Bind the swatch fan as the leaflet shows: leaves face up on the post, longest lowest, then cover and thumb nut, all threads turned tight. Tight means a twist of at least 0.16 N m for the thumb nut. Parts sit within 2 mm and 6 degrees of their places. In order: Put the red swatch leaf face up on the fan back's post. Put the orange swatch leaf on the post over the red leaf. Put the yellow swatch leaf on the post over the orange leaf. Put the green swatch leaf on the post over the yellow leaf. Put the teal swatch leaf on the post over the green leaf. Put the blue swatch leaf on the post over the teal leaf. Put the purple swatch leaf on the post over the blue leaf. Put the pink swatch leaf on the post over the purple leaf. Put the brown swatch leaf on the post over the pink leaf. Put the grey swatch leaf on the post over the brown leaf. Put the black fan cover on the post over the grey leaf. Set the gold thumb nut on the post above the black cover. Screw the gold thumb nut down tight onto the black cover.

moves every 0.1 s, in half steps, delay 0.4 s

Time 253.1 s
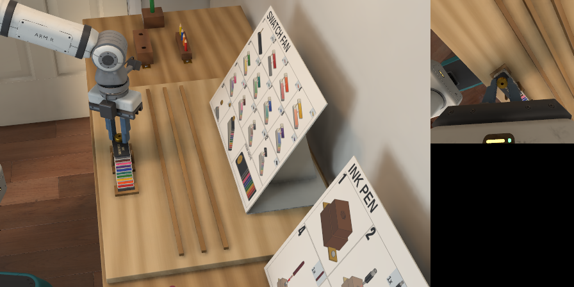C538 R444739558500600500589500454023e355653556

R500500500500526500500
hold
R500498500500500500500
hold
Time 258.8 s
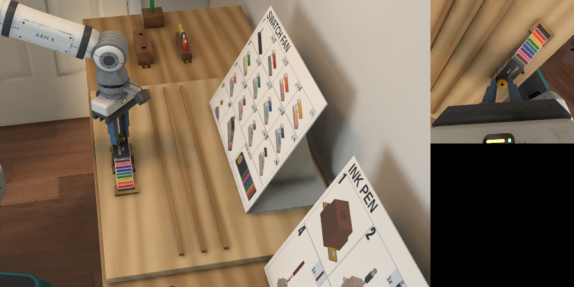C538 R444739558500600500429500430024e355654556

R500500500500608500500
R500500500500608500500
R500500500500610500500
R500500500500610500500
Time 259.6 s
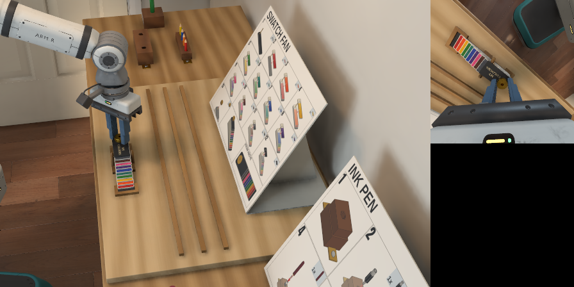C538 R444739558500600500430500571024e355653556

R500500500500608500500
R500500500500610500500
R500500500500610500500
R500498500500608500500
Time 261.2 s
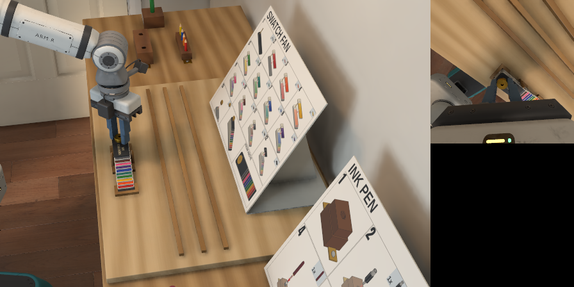C538 R444739558500600500571500430024e355653556

hold
hold
hold
hold
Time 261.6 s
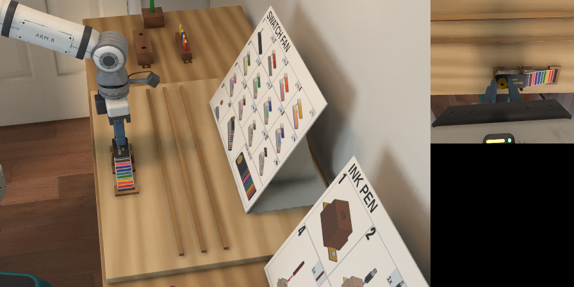C538 R444739558500600500521500402030e355653556

hold
R500500500500494500500
R500498500500482500500
R500498500500448500500
R500500500500414500500
R500500500500396500500
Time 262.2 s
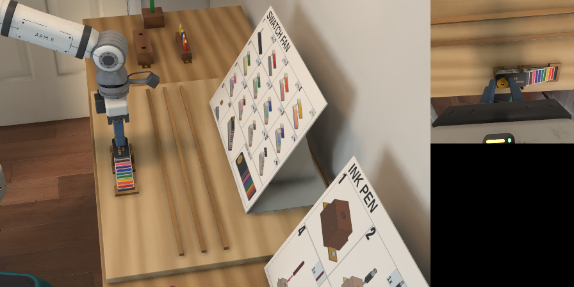C538 R444739558500600500521500402031e355653557

R500500500500392500500
R500500500500392500500
R500500500500392500500
R500500500500392500500
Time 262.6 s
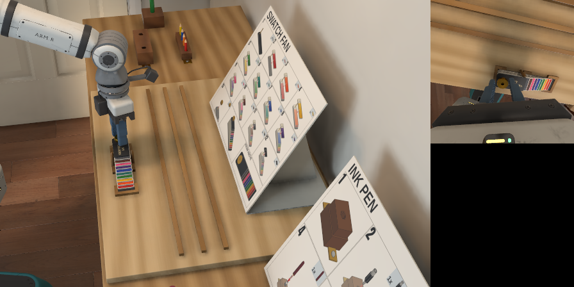C538 R444739558500600500553500415031e355653557

R499500498500392500500
R499498498500392500500
R500498500500392500500
R500500500500392500500
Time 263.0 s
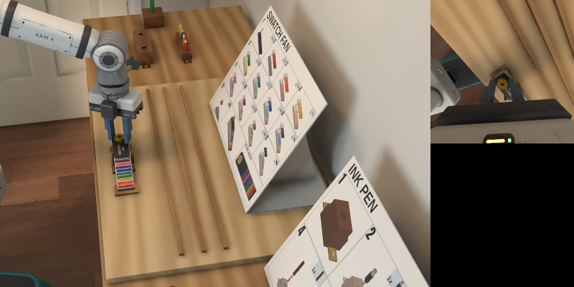C538 R444739558500600500597500477031e355653557

R500500500500392500500
R500500500500392500500
R500500500500392500500
R500500500500392500500
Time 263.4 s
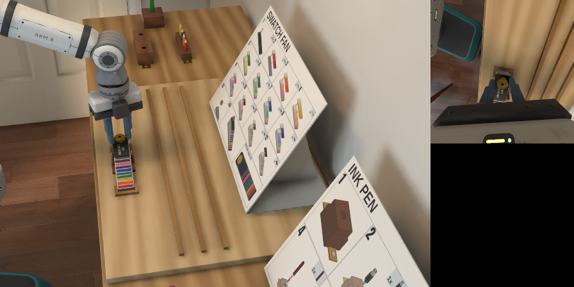C538 R444739558500600500586500552031e355653556

R500500500500392500500
R500500500500392500500
R500500500500392500500
R500498500500392500500
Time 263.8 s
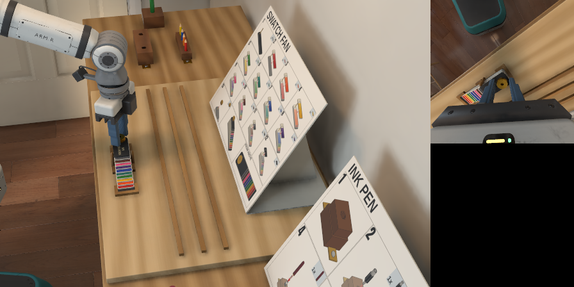C538 R444739558500600500524500597031e355653556

R500498500500392500500
R500500500500392500500
R500500500500392500500
R500500500499392498500
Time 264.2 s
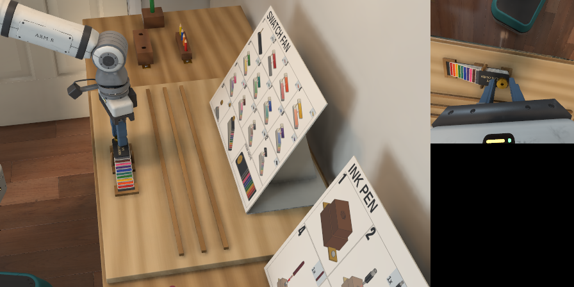C538 R444739558500600500441500581031e355653556

R500500500499390498500
R498500501500390500500
R500500500500392500500
R500498500500392500500
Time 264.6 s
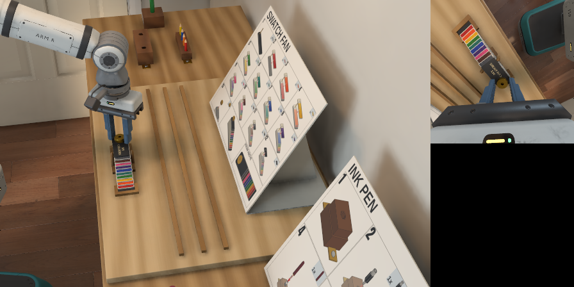C538 R444739558500600500403500525031e355654556

R499498498500392500500
R500500500500392500500
R500500500500400500488
R500500500500440500500
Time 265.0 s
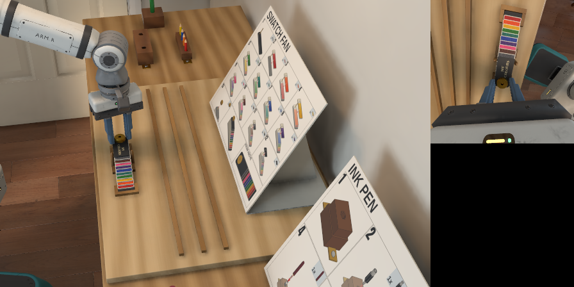C538 R444739558500600500419500441031e355654556

R500502500502482499500
R500502500
hold
R500502500500502500492
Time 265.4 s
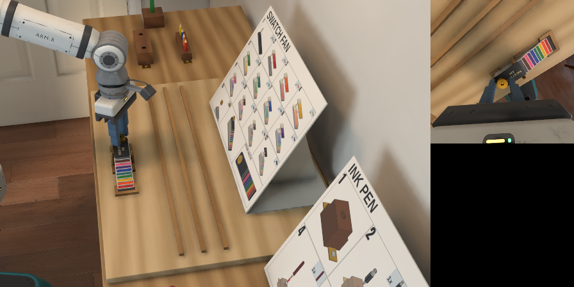C538 R444739558500600500472500404031e355654557

hold
hold
hold
R500502500500544500500
R500502500500588500500
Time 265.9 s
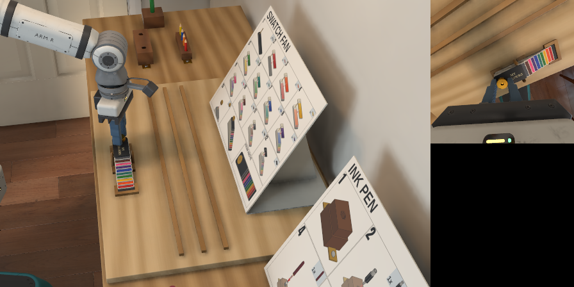C538 R444739558500600500480500402024e355653556

R500502500500608500500
R500502500501610502500
R500502500501610502500
R500502500500610500500
R500502500498610501500
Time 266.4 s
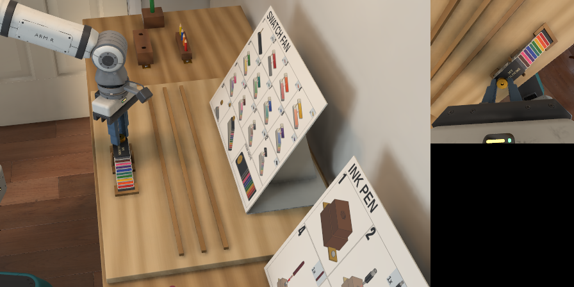C538 R444739558501600500436500423024e355653556

R500502500500610500500
R500500500501608502500
R500500500501608502500
R500500500500610500500
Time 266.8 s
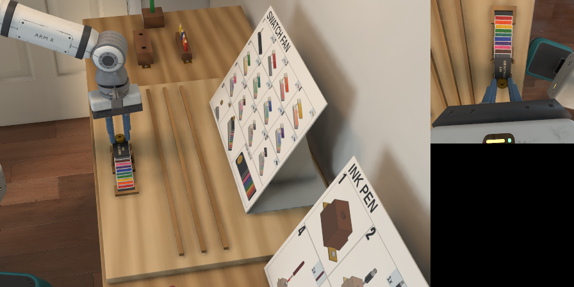C538 R444739558500600500400500491024e355653556

R500502500500610500500
R500500500500608500500
R500500500501608502504
R500500500500608500500
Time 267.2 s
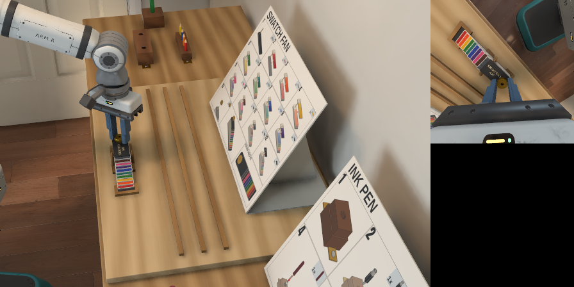C538 R444739558500600500423500564024e355653556

R500500500500610500500
R500500500500610500500
R500500500500608500500
R500500500500608500500
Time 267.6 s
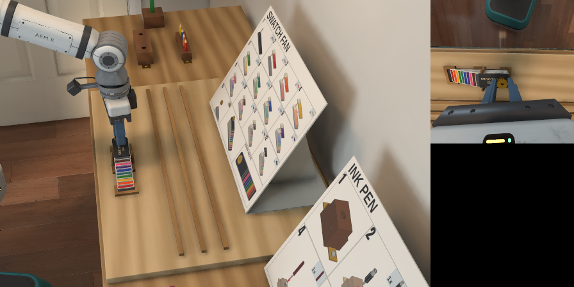C538 R444739558500600500490500600024e355653556

R500500500500608500500
R500500500500608500500
R500500500500608500500
R500500500500610500500
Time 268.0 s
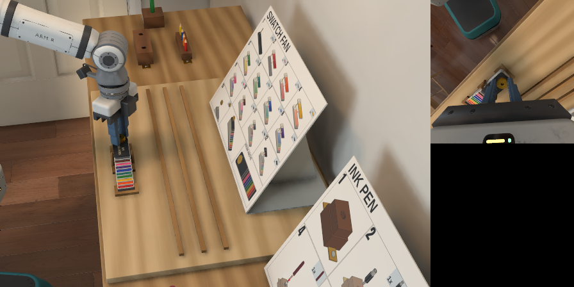C538 R444739558500600500555500583024e355653556

R500500500500610500500
R500500500500608500500
R500500500500608500500
R500500500500608500500
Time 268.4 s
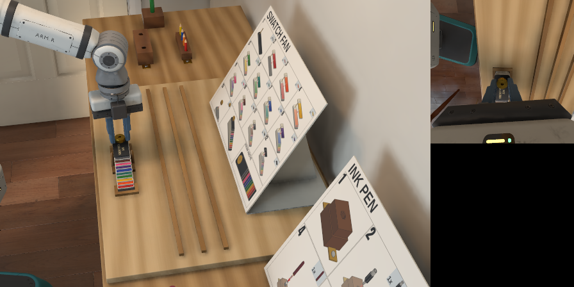C538 R444739558500600500600500510024e355654557

R500500500500610500500
R500500500500610500500
R500500500500602500510
R500500500500566500507
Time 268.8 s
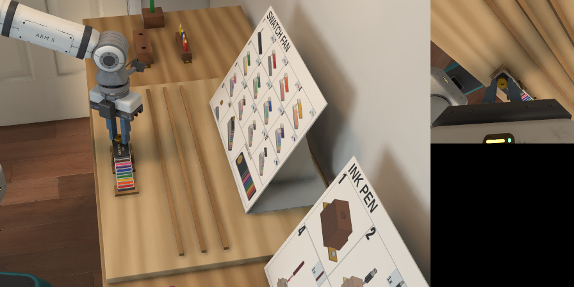C538 R444739558500600500578500437024e356654557

hold
R500498500500504500500
hold
hold
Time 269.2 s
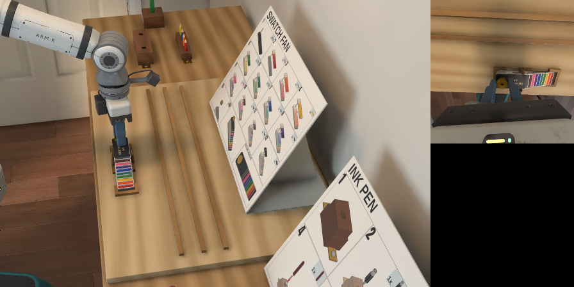C538 R444739558500600500522500402034e356654556

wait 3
R500500500500494500500
R500500500500482500500
R500500500500448500500
R498500501500414500500
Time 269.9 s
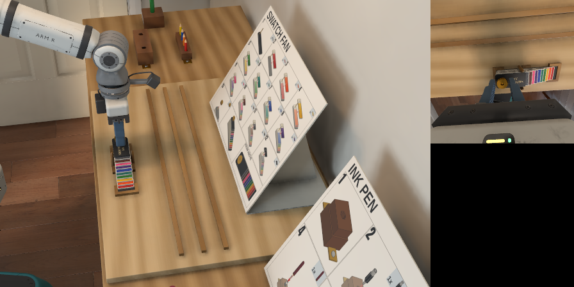C538 R444739558500600500520500402031e356654556

R498500501500396500500
R500500500502392499500
R500500500502392499500
R499498498500392500500
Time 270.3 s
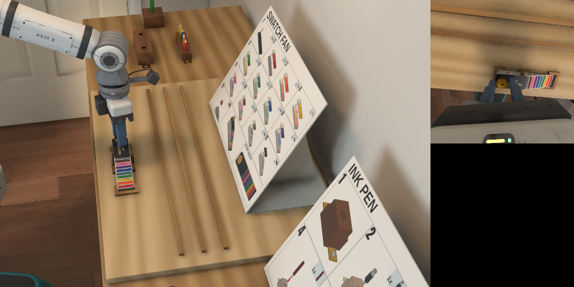C538 R444739558500600500544500410031e356654556

R500498500500392500500
R500500500500392500500
R500500500500392500500
R500500500500392500500
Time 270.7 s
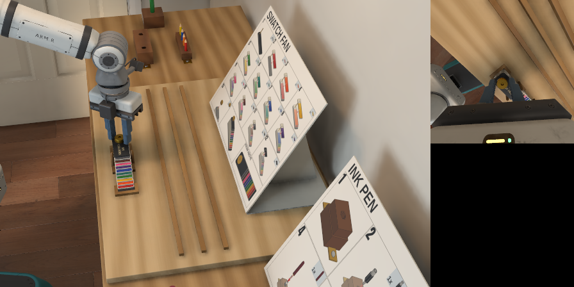C538 R444739558500600500597500476031e355653556

R500500500500392500500
R500500500500392500500
R500498500500390500500
R500500500500390500500
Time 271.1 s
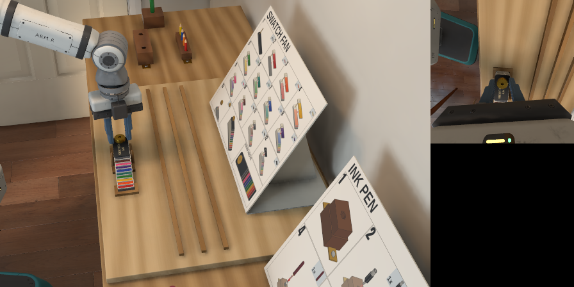C538 R444739558500600500590500543031e355653556

R500500500500392500500
R500500500500392500500
R500500500500392500500
R500500500500392500500
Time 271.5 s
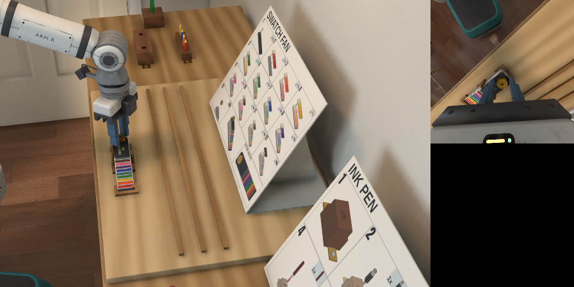C538 R444739558500600500534500594031e355653556

R500500500500392500500
R500498500500392500500
R499500498500392500500
R499500498500392500500
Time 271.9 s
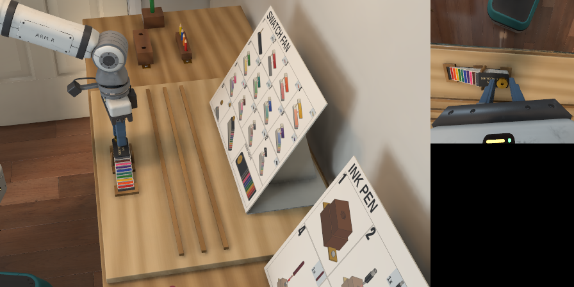C538 R444739558500600500449500586031e355654556

R500500500500392500500
R500498500500392500500
R500500500500392500500
R500500500502392499500
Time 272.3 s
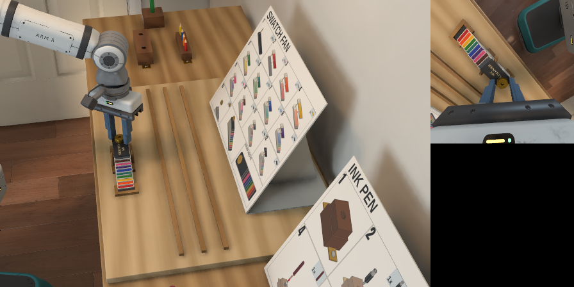C538 R444739558500600500406500535031e355654556

R498500501502392499500
R498498501500392500500
R500498500499392498500
R502500499500398500488
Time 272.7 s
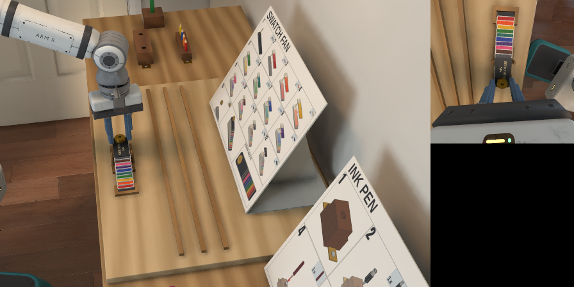C538 R444739558500600500409500459031e355654556

R500502500500438500500
R500502500500482500500
hold
hold
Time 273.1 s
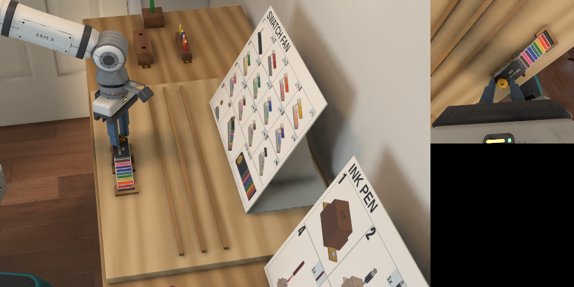C538 R444739558500600500472500404031e355653556

R500502500500500500493
R500502500500500500504
hold
hold
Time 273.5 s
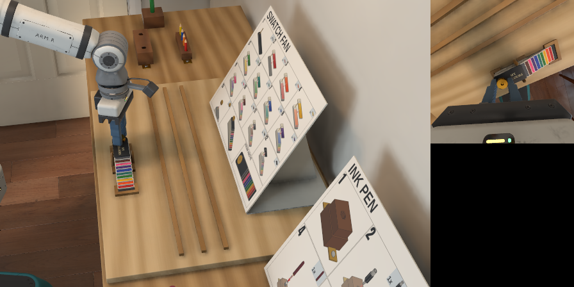C538 R444739558500600500480500402024e355654556

R500500500500544500500
R500500500500588500500
R500500500500608500500
R500500500500608500500
R500500500500608500500
R500500500500608500500
R500500500500610500500
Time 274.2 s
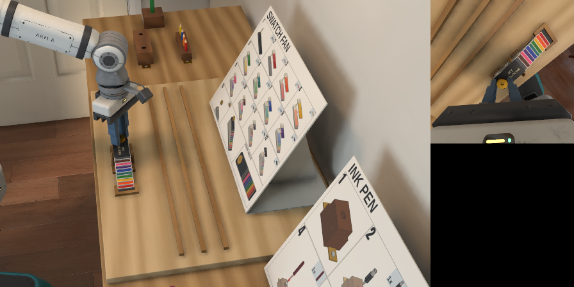C538 R444739558500600500444500417024e355654556

R500500500500610500500
R500500500500608500500
R500500500500608500500
R500500500500608500500
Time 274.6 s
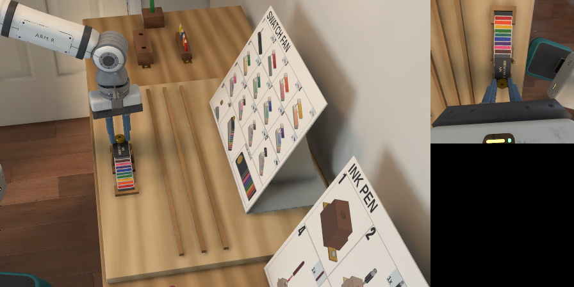C538 R444739558500600500400500491024e355654556

R500500500500608500500
R500500500500610500500
R500500500500610500500
R500500500500608500500
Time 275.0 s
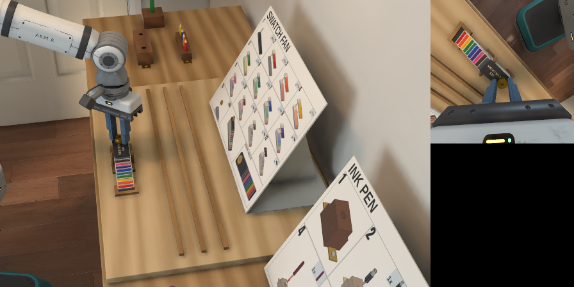C538 R444739558500600500423500564024e355653556

R500500500500608500500
R500500500500608500500
R500500500500608500500
R500500500500610500500
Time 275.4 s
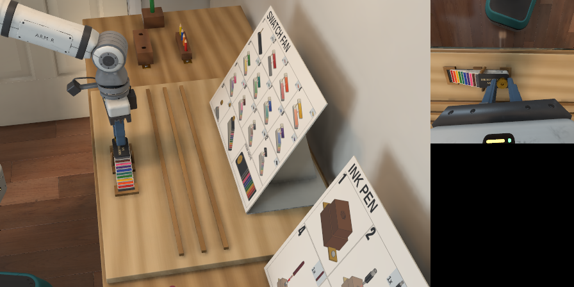C538 R444739558500600500481500598024e355653556

R500500500500610500500
R500500500500608500500
R500500500500608500500
R500500500500608500500
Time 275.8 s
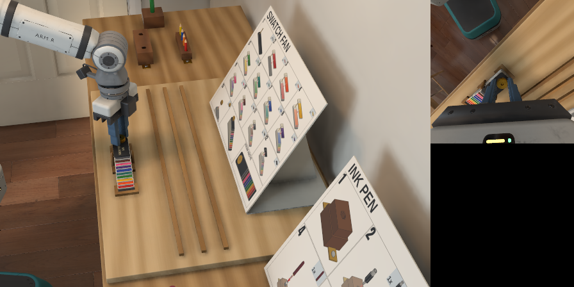C538 R444739558500600500555500583024e355653556

R500500500500608500500
R500500500500610500500
R500500500500610500500
R500500500500608500500
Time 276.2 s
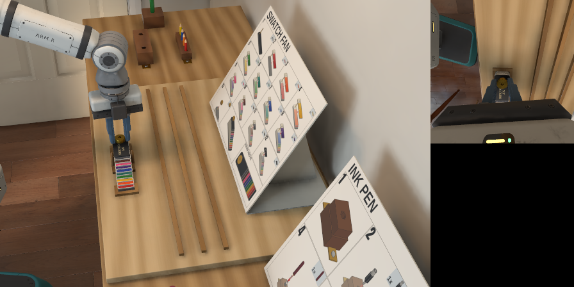C538 R444739558500600500599500510024e355654557

R500500500500608500500
R500500500500608500500
R500500500500602500510
R500498500500566500507
